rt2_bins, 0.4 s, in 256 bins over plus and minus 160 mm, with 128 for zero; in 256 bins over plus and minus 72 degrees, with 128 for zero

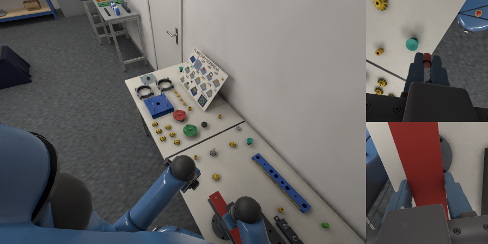R 263 -126 127, 1 1 -100, 73 -69 0, 50. L 328 70 202, 14 -8 -99, -89 43 -16, 13. Base. Camera 101 24 908, 59 20 -78, 32 -95 0

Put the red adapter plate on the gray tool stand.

0 128 128 120 128 128 128 155 128 128 128 128 128 128 239 128 128 128
